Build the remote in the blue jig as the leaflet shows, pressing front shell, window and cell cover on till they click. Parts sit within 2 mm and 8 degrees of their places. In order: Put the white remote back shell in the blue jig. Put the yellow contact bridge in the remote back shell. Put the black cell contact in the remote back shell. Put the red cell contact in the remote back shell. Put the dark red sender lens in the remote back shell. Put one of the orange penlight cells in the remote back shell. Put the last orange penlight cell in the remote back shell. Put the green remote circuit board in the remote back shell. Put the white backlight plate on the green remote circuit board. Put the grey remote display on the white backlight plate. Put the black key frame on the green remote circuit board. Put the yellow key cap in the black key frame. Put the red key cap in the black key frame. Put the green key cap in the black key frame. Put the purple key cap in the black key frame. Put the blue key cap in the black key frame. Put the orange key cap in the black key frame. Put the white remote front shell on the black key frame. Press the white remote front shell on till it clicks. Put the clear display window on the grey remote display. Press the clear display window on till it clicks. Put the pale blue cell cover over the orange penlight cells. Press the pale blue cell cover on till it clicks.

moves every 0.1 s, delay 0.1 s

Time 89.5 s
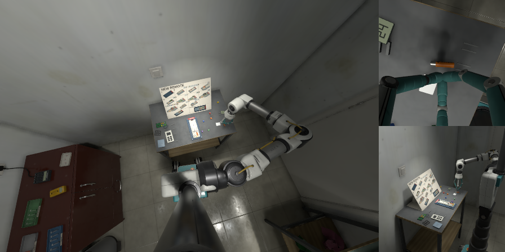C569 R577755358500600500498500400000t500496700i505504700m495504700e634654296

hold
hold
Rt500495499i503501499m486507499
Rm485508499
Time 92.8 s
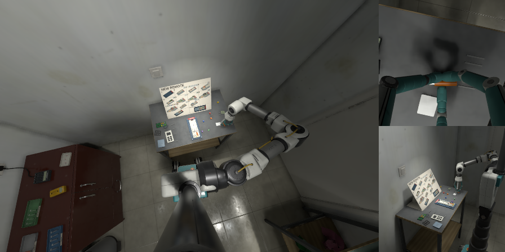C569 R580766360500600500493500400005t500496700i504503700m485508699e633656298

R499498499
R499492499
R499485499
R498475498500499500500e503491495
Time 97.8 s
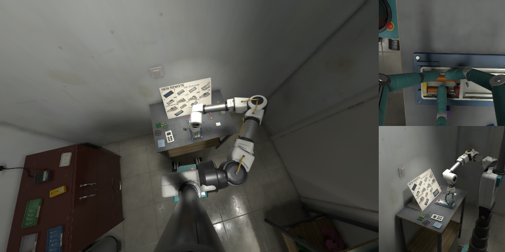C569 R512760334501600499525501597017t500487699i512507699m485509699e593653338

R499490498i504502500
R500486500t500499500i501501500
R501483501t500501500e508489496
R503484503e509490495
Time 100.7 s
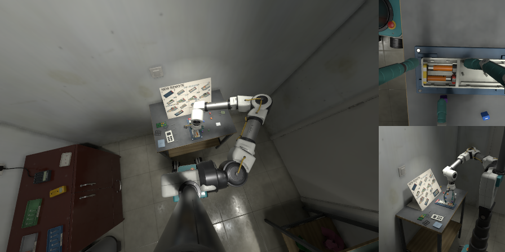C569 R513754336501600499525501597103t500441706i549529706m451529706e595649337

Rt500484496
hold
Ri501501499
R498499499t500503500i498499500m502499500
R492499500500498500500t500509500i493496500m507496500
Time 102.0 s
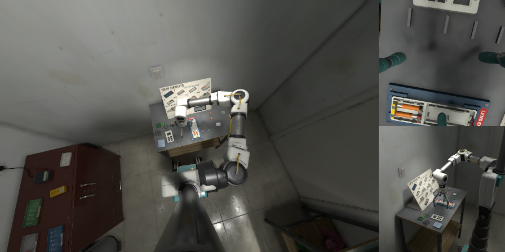C569 R485755342501600499507501600119t500436699i557533699m442534699e570652347

R423501515501486501500t500513500i489494500m510494500
R423500516501486501500t500512500i490494500m510494500
R424500515501486501500t500512496i490494500m510494500
R428500514501487501500t500512485i490494493m510494498
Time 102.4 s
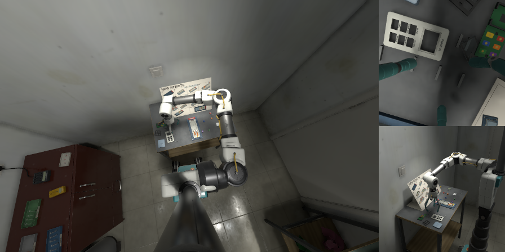C569 R458754348501600499489501599083t500455698i542524699m457525699e541654349

R434501512501489501500t500512474i490494484m510494488
R445500510501490501500t500509478i490494474m510494479
R455500508501492501500t500504487i497498487m509495473
R468500506501494501500t500502494i497498487m503498487
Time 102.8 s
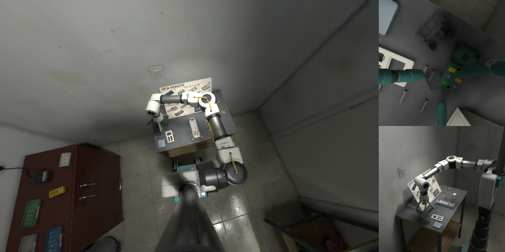C569 R441754352501600499479501598052t500469672i528516677m471517682e528657346

R478500504t500500499i500500499m500500498
R487499502t500504498i496497497m502499503
R494499500t500501499i499499496m502499494
Rt500501499i498499498m502499498
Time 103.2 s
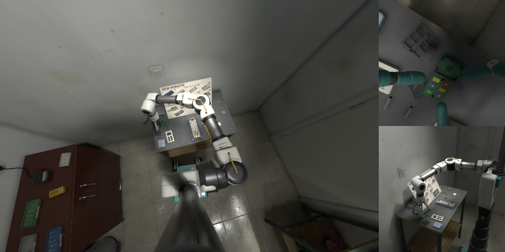C569 R434755354500600500475500597046t500472668i526515672m474515674e520659344

Rt500498500i501501497m500500495
hold
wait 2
R498508499498499499500
R497518498495499499500
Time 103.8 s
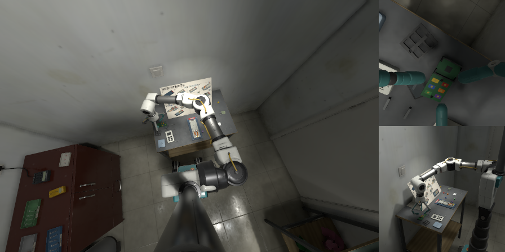C569 R434755354500600500475500597047t500470667i526515668m475515667e520659344

R496530497492499498500
R496536497490499498500
R496534497491499499500
R497527498
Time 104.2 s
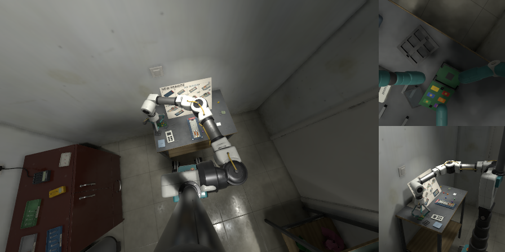C569 R433762353502600493474508596047t500470667i526515668m475515667e516666342

R498519498
R499512498499500500500
hold
R500503499
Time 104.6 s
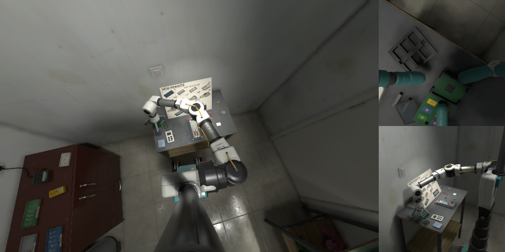C569 R432770352502599487473513596047t500470667i526515668m475515667e514672340

hold
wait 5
R500499500
hold
hold
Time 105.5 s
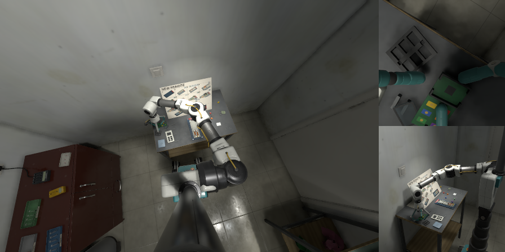C569 R432771352502599487473513596047t500470667i526515668m475515667e514673340

hold
Rt500503500i498499500m502499500
Rt500505500i496498500m504498500
R499499500t500505500m504498500
Rt500505500i495497500m504498500
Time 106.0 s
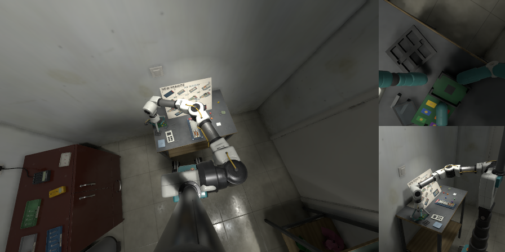C569 R433771352502599487474513596040t500474667i523514668m477513667e514673340

Rt500501499i498499498m502499499
Rt500502498i495498497m504498498
Ri495498497
hold
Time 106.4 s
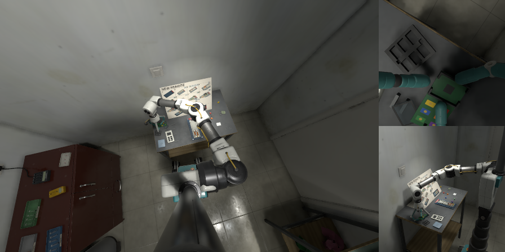C569 R432771353502599487474513596037t500477666i523512667m477512667e514673340

Rm505499498
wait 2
R500495499
R500488499
R503479499501502500500
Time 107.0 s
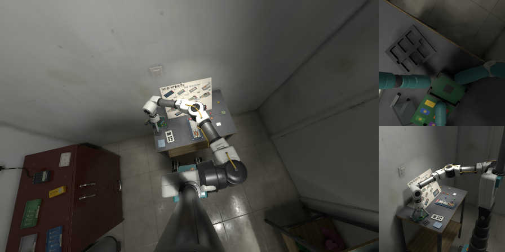C569 R432770352502599487473513596036t500478666i523511667m477511667e514673340

R507472499501504499500
R523473501502514498500
R545479504503528497500
R566488506503540496500
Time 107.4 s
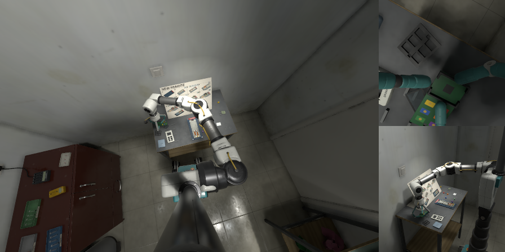C569 R437763353502599489482512598036t500478666i523511667m477511667e518668342

R579494507504547496500e576480517
R584497507504550496500
R585498507504552497500
R585499507504553497500
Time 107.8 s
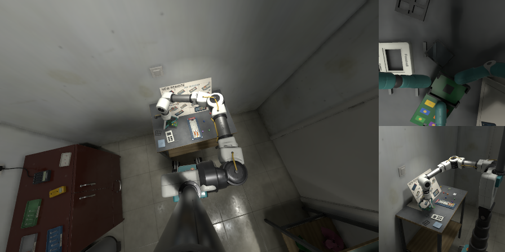C569 R461761356501600493532507595036t500478666i523511667m477511667e540662348

R585499507504553497500
R582498507504551498500
R578498506504549498500e570486486
R569500505503543499500
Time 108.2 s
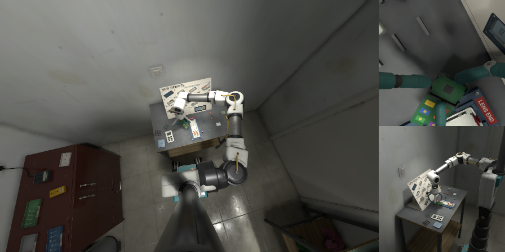C569 R487761359500600497578502562036t500478666i523511667m477511667e566657347

R557502504502536499500
R540505503501526499500
R523508501501515499500
R510508500
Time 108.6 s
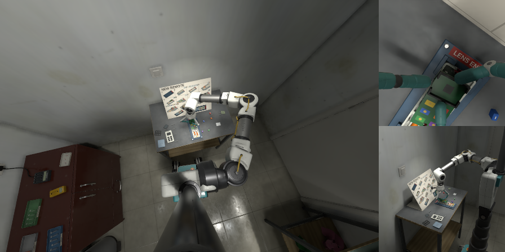C569 R504763361500600500596500528036t500478666i523511667m477511667e583655343

R503506499
R500502499500501500500
hold
hold
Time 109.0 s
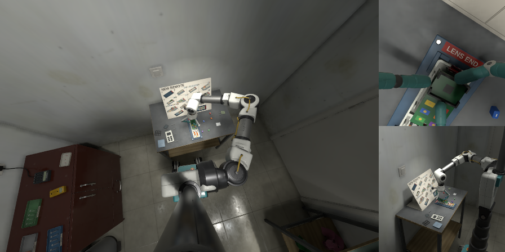C569 R506765361500600500597500524036t500478666i523511667m477511667e585656342

R499499499
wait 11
R499500499
R499502498
R499504498
R499505498
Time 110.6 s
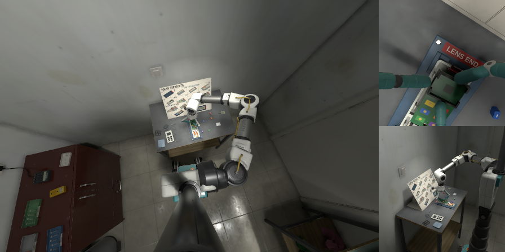C569 R506765361500600500597500524036t500478666i523511667m477511667e585656342

R499504499
R499503499
hold
hold
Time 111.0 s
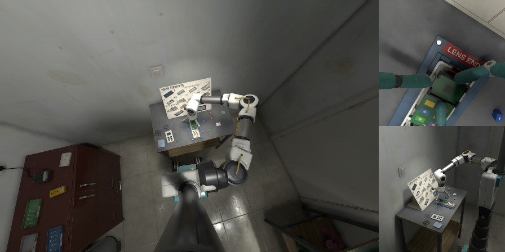C569 R506767361500600500597500524036t500478666i523511667m477511667e584657342

hold
hold
hold
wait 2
R499498499t500498501i497500499m502500499
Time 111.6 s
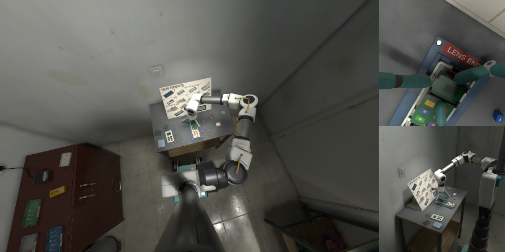C569 R506767361500600500597500524036t500478666i523511667m477511667e584657342

R499496499t500494502i501502500m499502500
R499494499t500492501i503503500m497504500
R499490499t500495501i504503500m497504500
R500486499i502502500
R500488499m499500500
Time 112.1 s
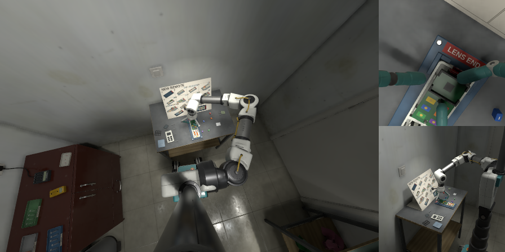C569 R506766361500600500597500524046t500470667i526514667m475515667e585656342

hold
hold
R499498499
hold
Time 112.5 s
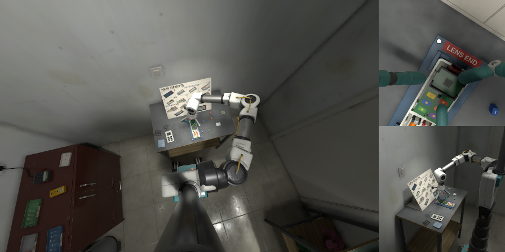C569 R506763361500600500597500524047t500470668i526515667m474515667e585655342

hold
R499490499t500494514i505503514m495503514
R499481499501501499500t500489529i510505529m490506529
R498474499501507500500t500490527i508505528m492505528
R497473498500516500500i503502515m497502515
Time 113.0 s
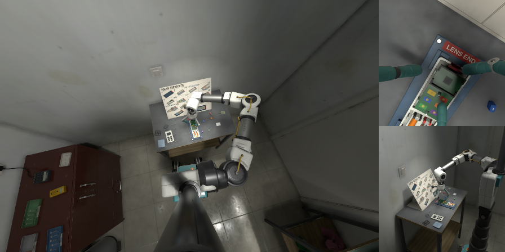C569 R506759361500600500597500522072t500459696i537521695m463522695e586653341

R495481498500531500500t500499504e499491500
R493491497500545500500e497496501
R491498497500553500500e495499502
R491500497500556500500e495502502
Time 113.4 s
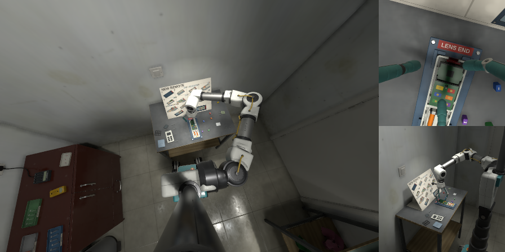C569 R505755361500600500599500489072t500458700i536521699m463521699e586651341

R492501497500551500500e496500502
R493501497500543500500e495502502
R495500498500531500500
R496499498500521500500
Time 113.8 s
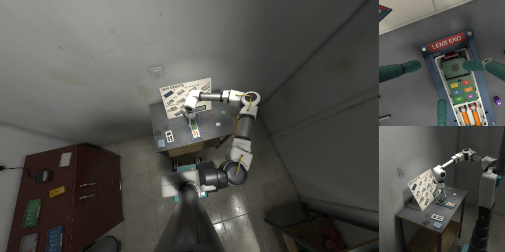C569 R502755360500600500579500439072t500458700i536521699m464521699e584651342

R498499499500512500500
hold
R499499499
hold
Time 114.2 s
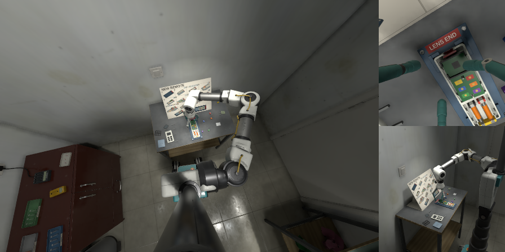C569 R502755360500600500570500429072t500458700i536521699m464521699e583651342

hold
R500499499499500504500
R501500499498500508500
R503501499497500513500
R503501499496500515500
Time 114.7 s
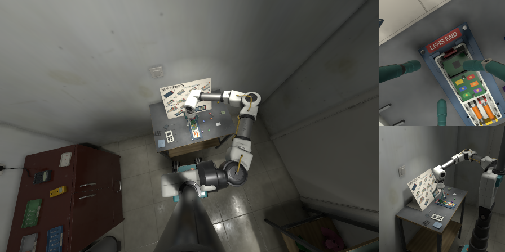C569 R502755360497600499570502428072t500458700i536521699m464521699e586652342

R503501500497500514500
R501501500498500511500
R500504500499500507500
R499505499
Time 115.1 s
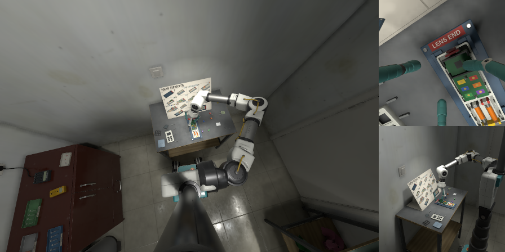C569 R502756360482598495569509428072t500458700i536521699m464521699e595656337

R499506499
R499505499
R498504499
Ri501500500
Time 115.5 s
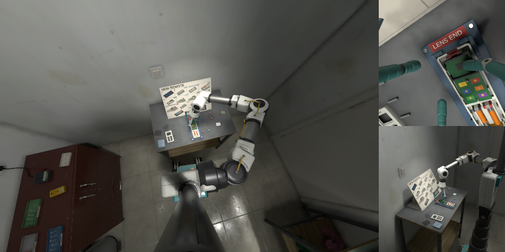C569 R502758360479598495569511428071t500458700i536521699m464521699e596658336

hold
R499500499
hold
hold
hold
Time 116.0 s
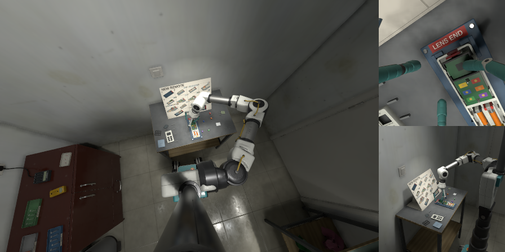C569 R501759360479598495569511428071t500458700i536521699m464521699e596659336

R499497499
R500493499500500499500
R502491499501500496500
R504490500502500491500
R506490500503500487500
R506490501504500484500
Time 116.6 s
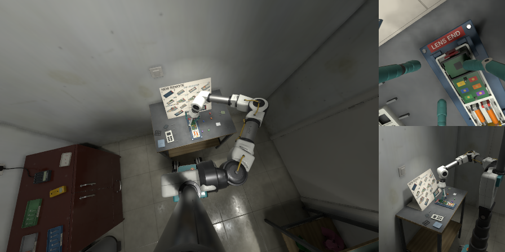C569 R502757360484599496569508428072t500458700i537521699m464521699e593656338

R506491501504500486500
R505493501503500489500
hold
hold
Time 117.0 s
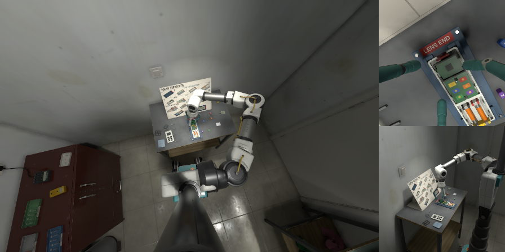C569 R506754361497600499570502428072t500458700i537521699m464521699e588652340

hold
hold
hold
R507499498500496499500t500506485i495497485m505497485
R517499497500491499500t500511470i490495470m510494470e515496493
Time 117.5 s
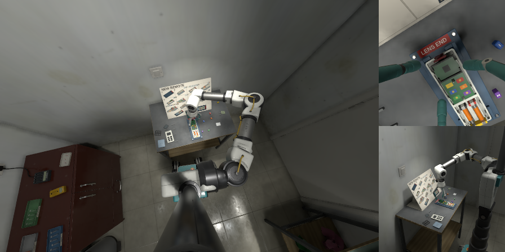C569 R506754361500600500570500428072t500458700i537521699m464521699e587651341

R536500496500483500500t500511472i491495472m509495472e531497484
R553500495500475500500t500503499i497498499m502499499e548495474
R566500494500468500500t500513494i486492493m514492493
R574501494500464500500t500501499i499499499m501499499
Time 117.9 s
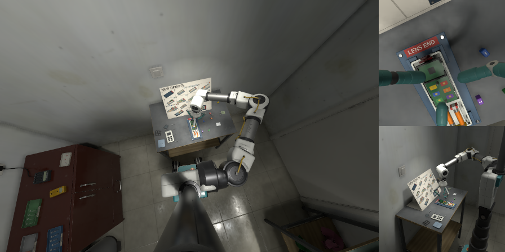C569 R516754361500600500580500440047t500470673i526515673m474515673e595650337

R576500494500462500500t500510490i488493489m512493489
R577500493500462500500t500503498i500500498m500500498
R573500493500464499500t500498499i504503499m496502499e552501449
R567501493500467499500t500491501i510506501m490506501e542501453
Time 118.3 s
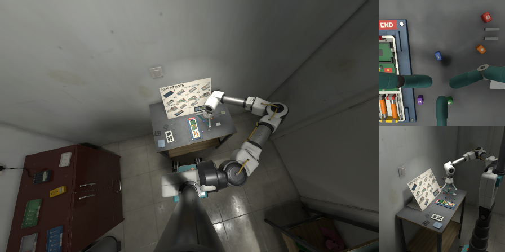C569 R539754359500600500597500476022t500481667i514508666m486508666e614650323

R555500495500472499500
R544500495500477499500
R532500496500483499500
R522499497500488500500
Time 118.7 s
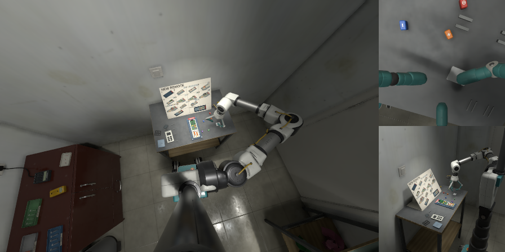C569 R558755358500600500600500509043t500472668i524514667m476514667e626650309

hold
hold
hold
hold
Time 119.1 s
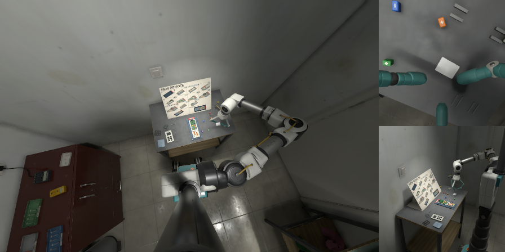C569 R564755357500600500598500519044t500472668i524514667m476514667e629651305

R499499499500500499500
hold
hold
R499509500
